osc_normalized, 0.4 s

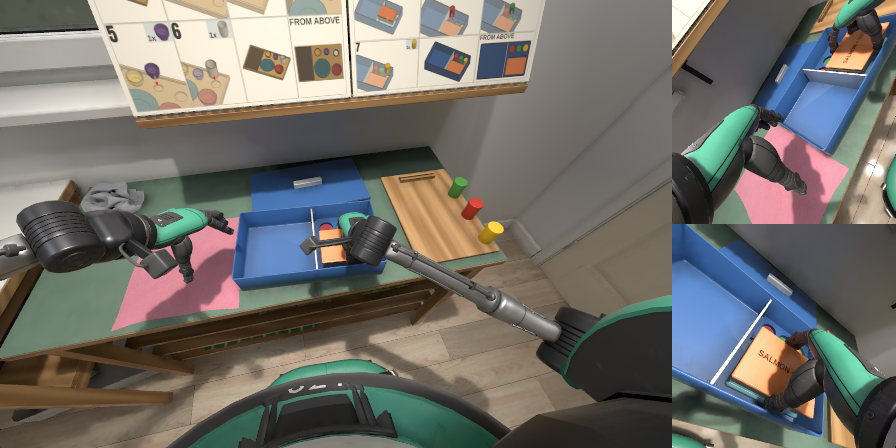R 413 -87 56, 3 0 -100, 100 -1 3, 84, tips 15 -3 125, 24 97 125, 6 95 126, -10 43 56, -22 41 51. L 384 202 143, 0 0 -100, -87 50 0, 96, tips 15 12 123, 21 -106 124, 4 -106 125, -13 -107 122, -28 -104 102. Base. Head -8 49. Camera 114 -11 567, 58 -9 -81, -14 -99 1

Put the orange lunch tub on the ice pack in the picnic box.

[0.017, -0.001, -0.020, 0.000, 0.000, 0.000, -0.82, -0.014, -0.227, 0.005, 0.010, 0.160, -0.006, 0.002, 0.116, 0.009, 0.000, 0.000, 0.000, 0.000, 0.000, 0.000, 0.000, 0.000, 0.000, 0.000, 0.000, 0.000, -1.00, 0.000, 0.000, 0.000, 0.000, 0.000, 0.000, 0.000, 0.000, 0.000, 0.000, 0.000, 0.000, 0.000, 0.000, 0.000, 0.000, 0.000, 0.000, 0.000, 0.000]
